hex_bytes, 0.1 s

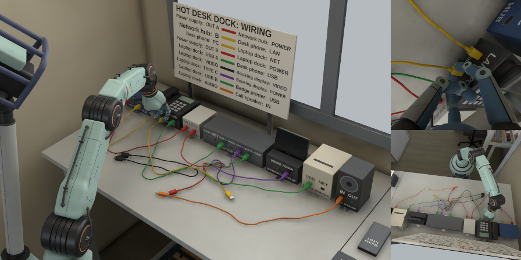R -215 1132 1683, 16 96 22, 61 -27 74, 20, tips 0 28 102, 14 0 146, -12 -1 146. Base. Camera 1179, -4 58 81, 100 7 0

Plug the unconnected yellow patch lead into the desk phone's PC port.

8057FB800800800800F74800800800800800800800800800800800800
